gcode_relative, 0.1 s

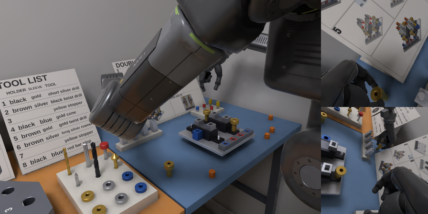R 536 -136 152, 0 0 -100, 25 97 0, 21, tips 15 22 124, 15 73 125, 6 44 74, -10 40 66, -22 39 60. L 619 217 41, 0 0 -100, -95 31 0, 11, tips 15 -28 124, 16 -65 125, 6 -43 70, -10 -40 62, -21 -39 56. Base. Camera -187 456 425, 84 -42 -36, -46 -88 -4

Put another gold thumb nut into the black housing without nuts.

T1 G91 G1 X0.0 Y0.0 Z0.0 A0.0 B0.0 C0.0 S21.2
T2 G91 G1 X0.0 Y0.0 Z0.0 A0.0 B0.0 C0.0 S0.0
T2 M100 (middle) 0.0 -0.1 -1.7
T2 M100 (ring) 0.1 0.1 -1.7
